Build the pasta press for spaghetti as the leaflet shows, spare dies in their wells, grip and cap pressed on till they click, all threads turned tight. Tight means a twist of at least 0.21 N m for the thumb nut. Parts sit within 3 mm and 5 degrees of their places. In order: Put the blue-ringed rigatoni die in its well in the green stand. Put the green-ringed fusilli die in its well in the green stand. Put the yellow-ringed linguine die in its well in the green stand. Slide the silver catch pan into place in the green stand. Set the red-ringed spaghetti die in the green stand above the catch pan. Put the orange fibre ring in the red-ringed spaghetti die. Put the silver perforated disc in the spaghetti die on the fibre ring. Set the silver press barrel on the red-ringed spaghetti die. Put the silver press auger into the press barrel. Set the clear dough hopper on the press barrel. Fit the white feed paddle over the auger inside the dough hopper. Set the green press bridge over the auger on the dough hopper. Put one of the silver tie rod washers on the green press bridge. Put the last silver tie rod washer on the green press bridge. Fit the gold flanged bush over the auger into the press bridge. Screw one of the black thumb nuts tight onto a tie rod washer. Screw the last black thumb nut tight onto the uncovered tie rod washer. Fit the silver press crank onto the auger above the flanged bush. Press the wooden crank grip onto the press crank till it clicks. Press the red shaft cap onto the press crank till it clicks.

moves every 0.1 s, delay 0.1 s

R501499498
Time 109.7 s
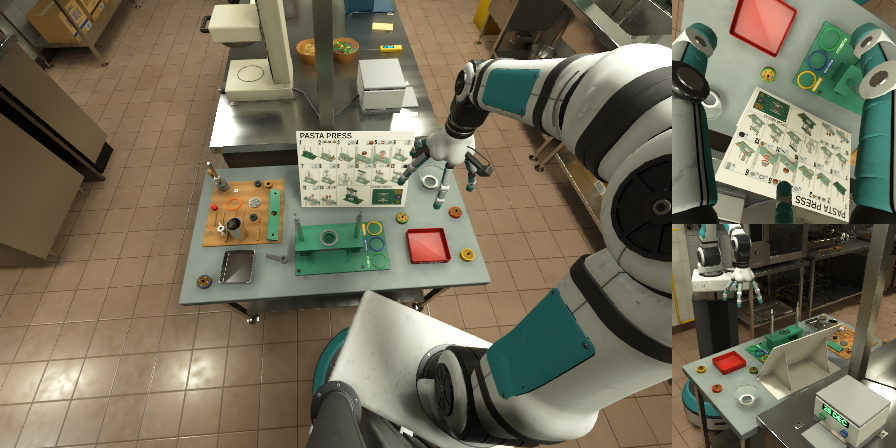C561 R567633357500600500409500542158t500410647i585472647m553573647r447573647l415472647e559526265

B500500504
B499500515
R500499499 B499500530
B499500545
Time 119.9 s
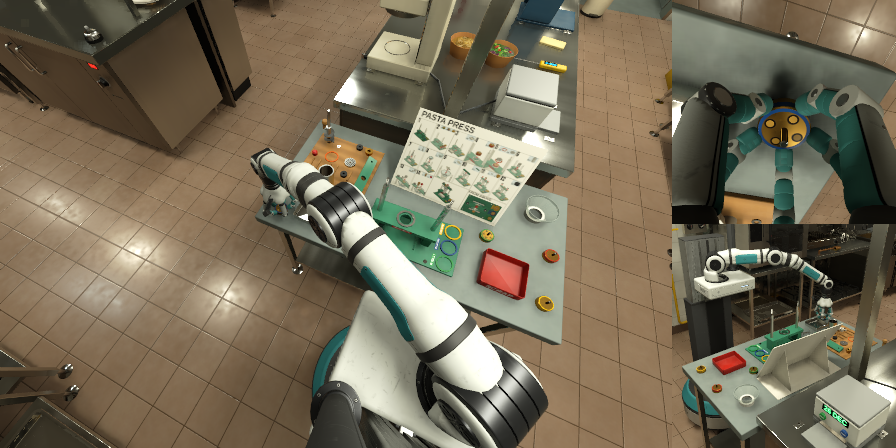C561 R452713384501600500456501590043t500471646i528491646m517524646r483524646l472491646e505603311

R506472495m493490495
R516465489500502500500
R525461484500503500500
R531460481500504500500
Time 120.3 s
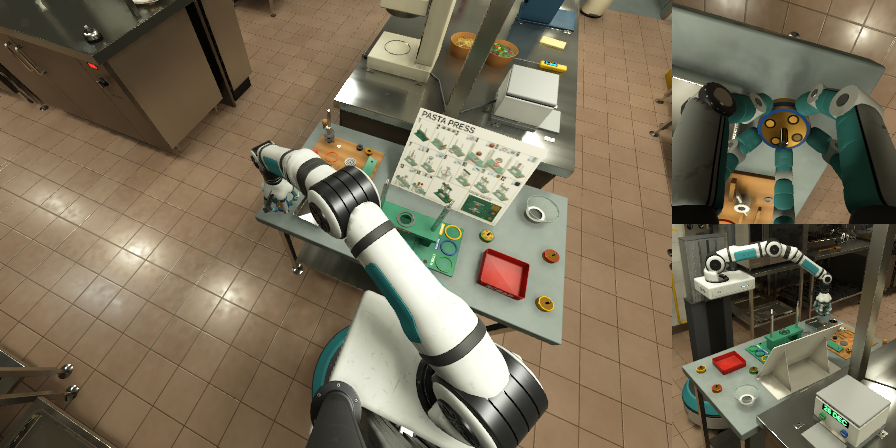C561 R456702381500600500458500591043t500471646i528491646m517524646r483524646l472491646e507591309

R535462479500504500500
R537464479500504500500
R538465479499504500500
R539465479499504500500
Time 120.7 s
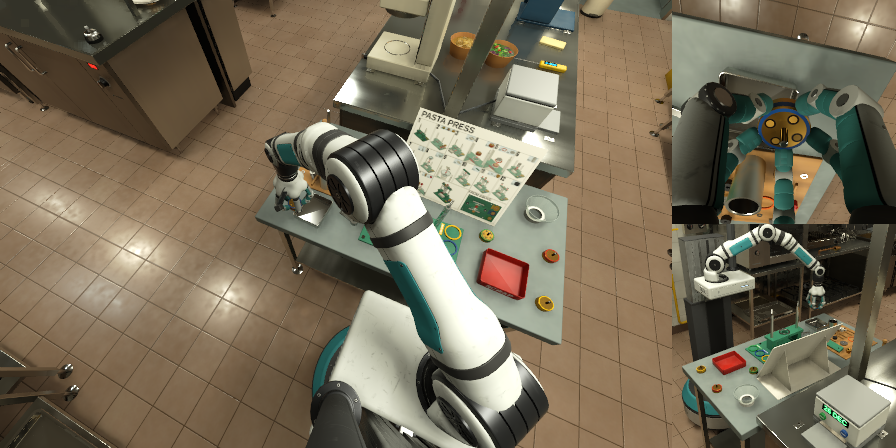C561 R470686373500600501463499593042t500471646i528491646m517524646r483524646l472491646e515567303

R540466480499504499500
R541468480500505499500
R542469481500505499500
R543469481499504499500
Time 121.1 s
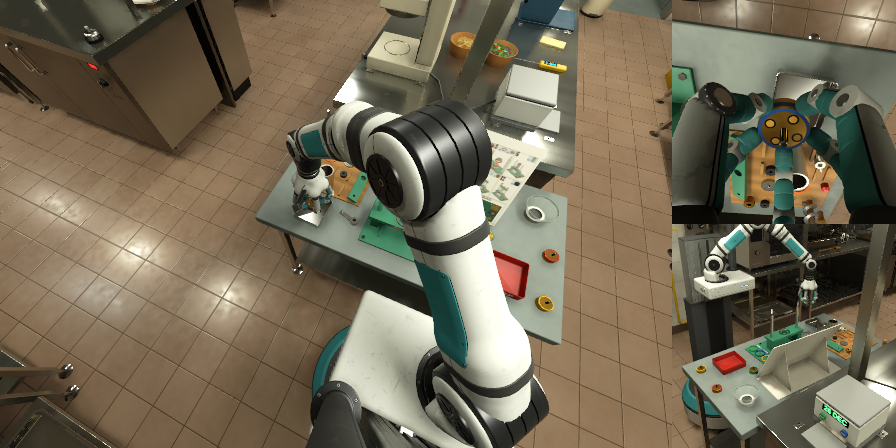C561 R487673364500600501470499595042t500471646i528491646m517524646r483524646l472491646e526549294

R543470482499504500500
R544471483499505500500
R545472484500505499500
R546472484500505499500i487502495m494490495
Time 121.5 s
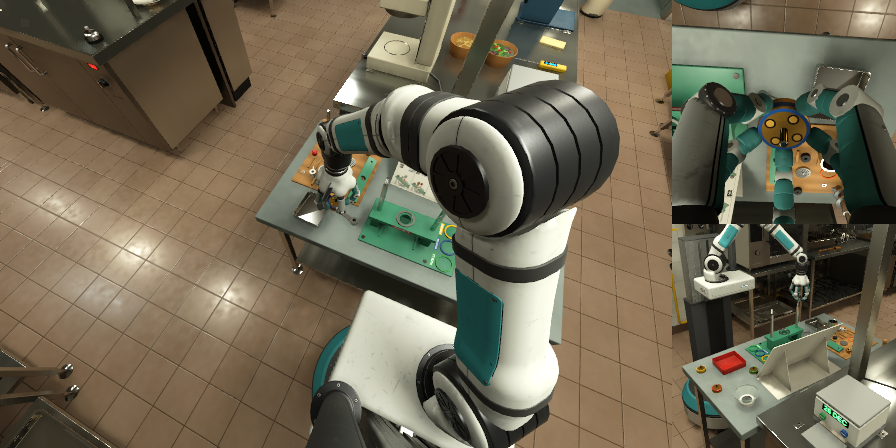C561 R506661357499600500476500597042t500471646i528491646m517524646r483524646l472491646e537537284

R546473485499505499500
R547474486499505499500
R548476487500505499500
R549477488500505500500
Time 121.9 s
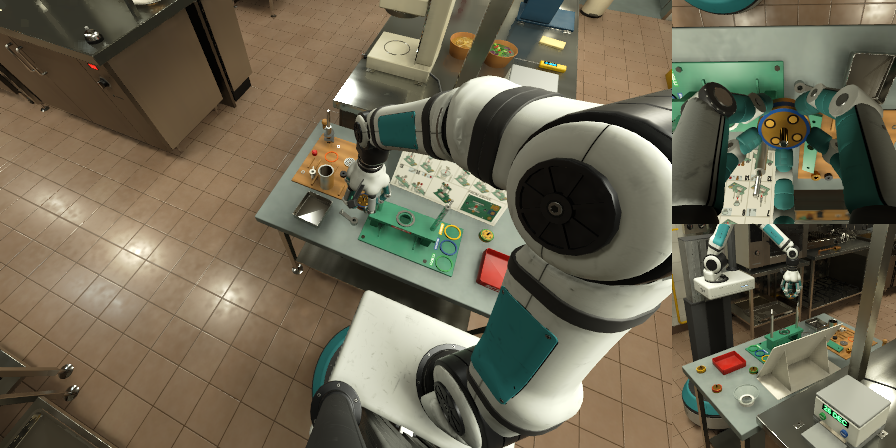C561 R528649350500600500484500599042t500470646i528491646m517523646r483524646l472491646e549528269

R549479489500505500500
R550480490499505499500
R552482490499505499500
R553485492500505499500
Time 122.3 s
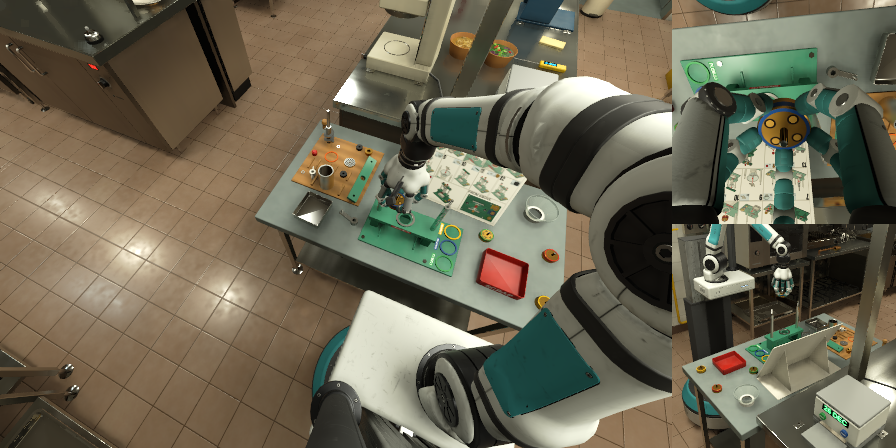C561 R549641345500600500492500600042t500470646i528491646m517523646r483524646l472491646e555525259

R553488493500506499500
R553491494500506499500
R554495495500505499500
R555500496500505499500
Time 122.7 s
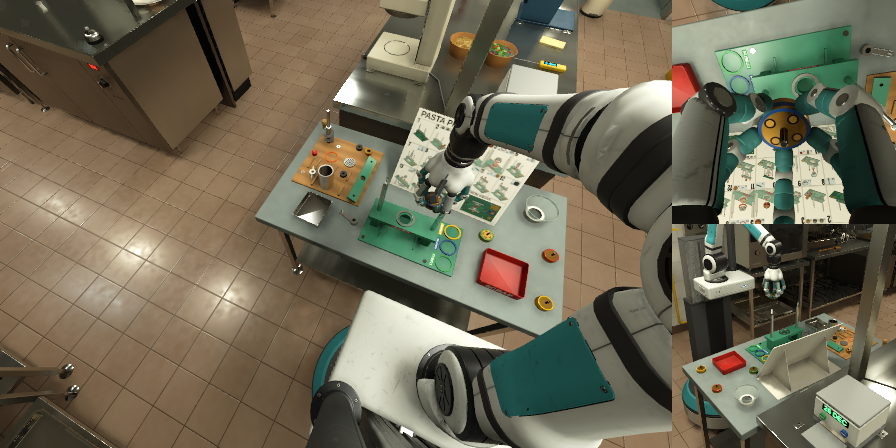C561 R569638342500600500499500600042t500470646i528491646m517523646r483524646l472491646e558524255

R554508498500505499500
R551516499500505499500
R546526500500505499500
R539535500500504500500
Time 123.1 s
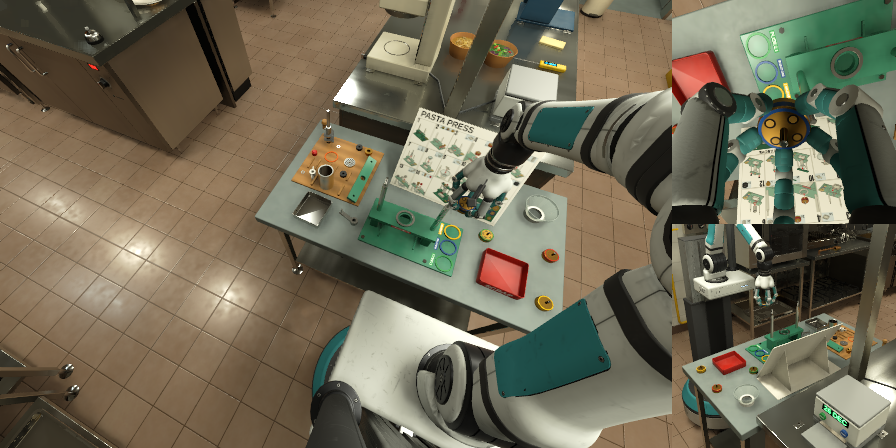C561 R591643341500600500506500600042t500470646i528491646m517523646r483524646l472491646e562525259

R530543500500503500500
R522548501i487504495m493491496l512502495
R513551500
R506552500
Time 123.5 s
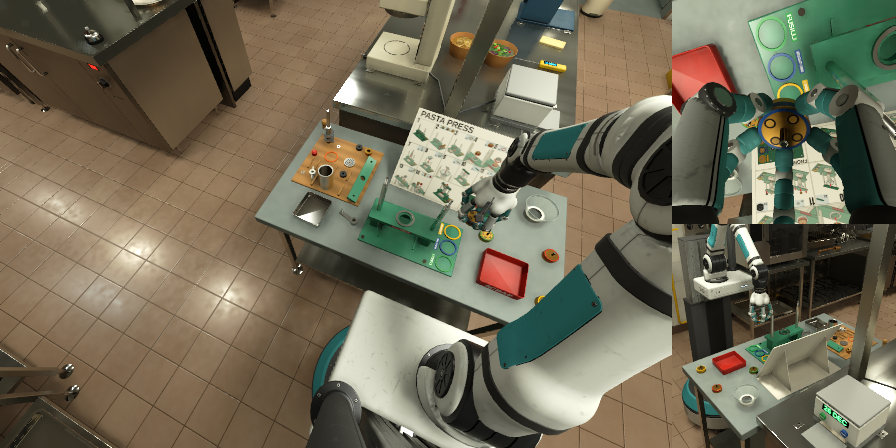C561 R602662341499600499510501599042t500470646i528491646m517524646r483523646l472491646e570530272

R502553499
R501554499
R501550499
R500544499
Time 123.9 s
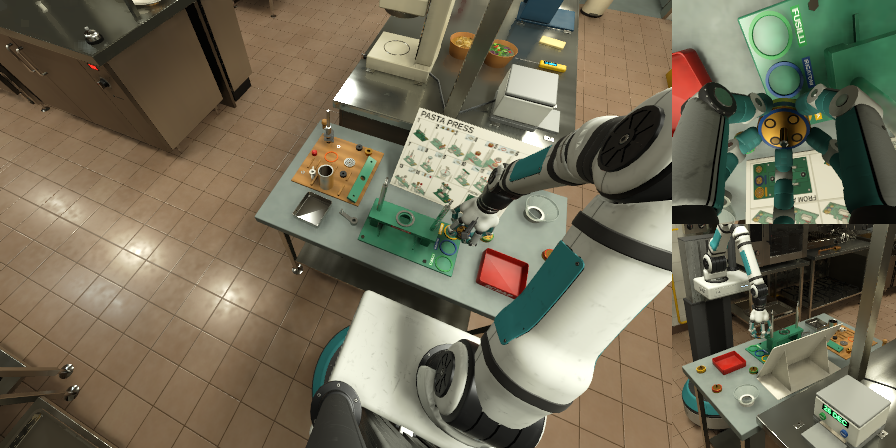C561 R603688341500600499510501599042t500470646i528491647m517524646r483523646l472491646e579542289

R500535499
R500525499
R500514499
R500506499
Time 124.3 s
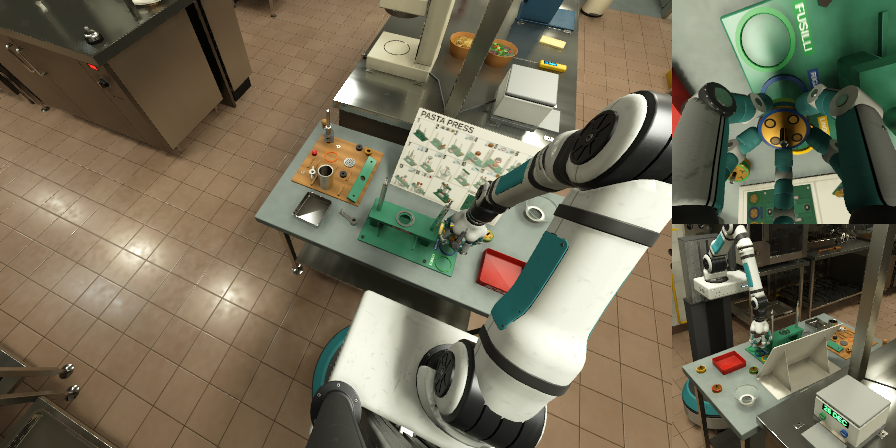C561 R603700341500600499510501600042t500470646i528491647m517524646r483523646l472491646e582548295

Ri487502495m494490496l512504495
hold
R500499499500501500500
hold
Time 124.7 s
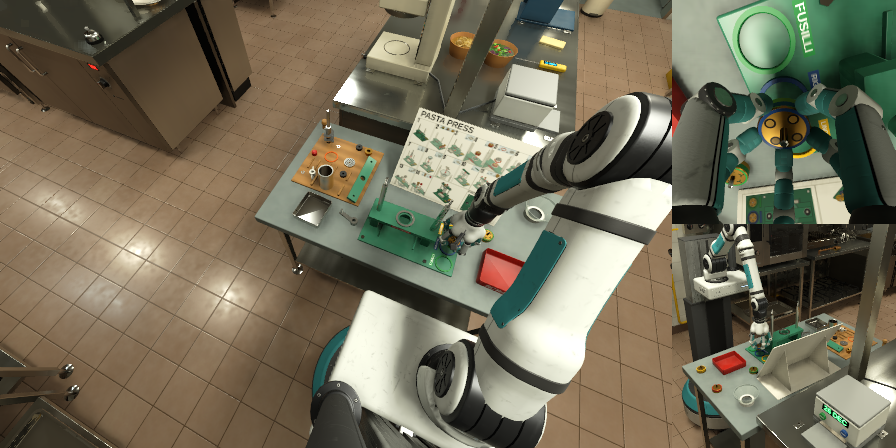C561 R603701341500600500510500599042t500470646i528491647m517523646r483524646l472491646e583549297

hold
R500507498
R500516497500500501500
R500518497
